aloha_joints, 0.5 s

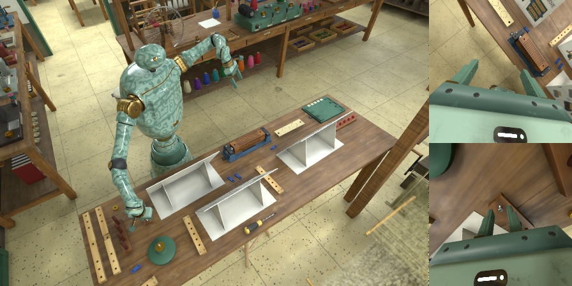R joints 19 51 16 68 98 -135 -95, 360 -606 47, -10 14 -98, -87 -49 2, 28. L joints 129 69 -101 126 118 -104 -83, 462 312 355, 46 6 -88, 15 -99 1, 92. Torso joints 321. Base. Camera 1025 -908 1279, -36 56 -74, 87 48 -6
[2.249, 1.208, -1.757, 2.197, 2.052, -1.817, -1.442, 0.84, 0.325, 0.883, 0.275, 1.189, 1.718, -2.352, -1.654, 0.25, 0.321, 0.000, 0.000, 0.000]

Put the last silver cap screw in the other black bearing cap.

[2.250, 1.207, -1.757, 2.196, 2.053, -1.818, -1.442, 0.84, 0.328, 0.852, 0.297, 1.180, 1.666, -2.341, -1.682, 0.06, 0.320, 0.000, 0.000, 0.000]
